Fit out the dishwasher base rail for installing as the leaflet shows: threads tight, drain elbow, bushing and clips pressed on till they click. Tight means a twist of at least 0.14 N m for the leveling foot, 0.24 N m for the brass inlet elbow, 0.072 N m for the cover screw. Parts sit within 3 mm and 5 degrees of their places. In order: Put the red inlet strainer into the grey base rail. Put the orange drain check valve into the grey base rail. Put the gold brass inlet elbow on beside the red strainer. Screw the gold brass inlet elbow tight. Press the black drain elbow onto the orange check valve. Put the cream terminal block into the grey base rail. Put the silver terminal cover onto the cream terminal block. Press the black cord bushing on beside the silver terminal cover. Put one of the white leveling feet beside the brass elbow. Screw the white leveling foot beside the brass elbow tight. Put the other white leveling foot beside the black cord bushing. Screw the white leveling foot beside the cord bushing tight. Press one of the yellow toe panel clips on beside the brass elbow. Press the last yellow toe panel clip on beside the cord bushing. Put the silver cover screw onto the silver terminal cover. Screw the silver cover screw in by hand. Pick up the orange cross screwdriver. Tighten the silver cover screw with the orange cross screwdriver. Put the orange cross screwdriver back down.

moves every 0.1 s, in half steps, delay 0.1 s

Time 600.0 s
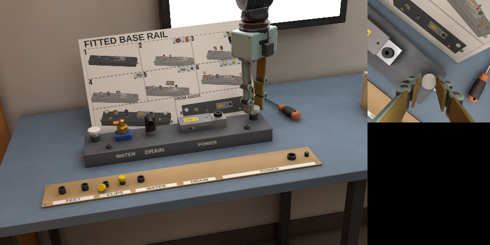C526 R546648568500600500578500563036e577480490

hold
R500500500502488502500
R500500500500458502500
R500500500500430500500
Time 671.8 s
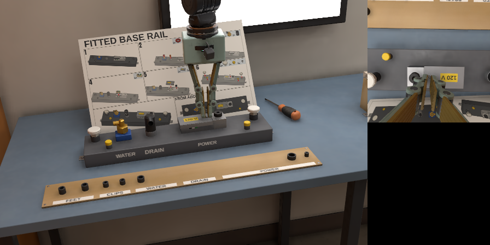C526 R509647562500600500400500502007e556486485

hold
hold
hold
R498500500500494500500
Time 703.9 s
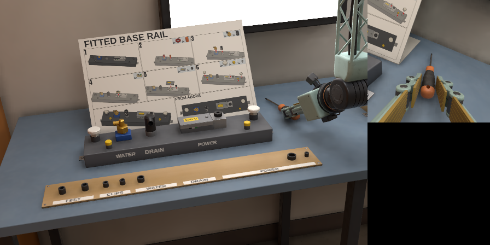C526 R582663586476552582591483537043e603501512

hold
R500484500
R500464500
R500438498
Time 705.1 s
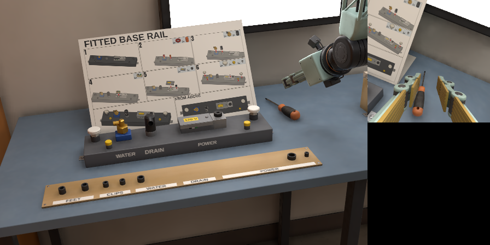C526 R582636586476553582591483537043e605476495

hold
hold
hold
hold
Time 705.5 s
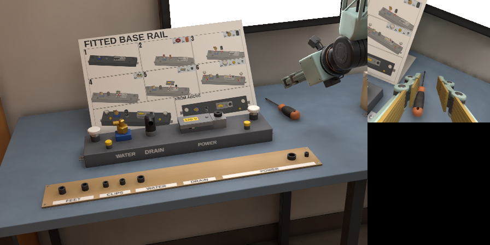C526 R582636586476552582591483537043e605476494

hold
hold
hold
hold
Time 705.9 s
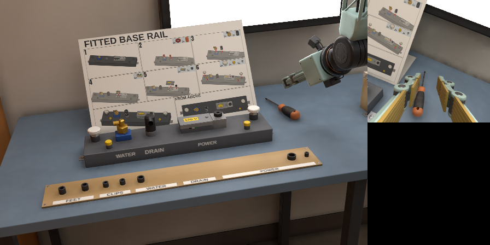C526 R582636586476552582591483537043e605476495

done
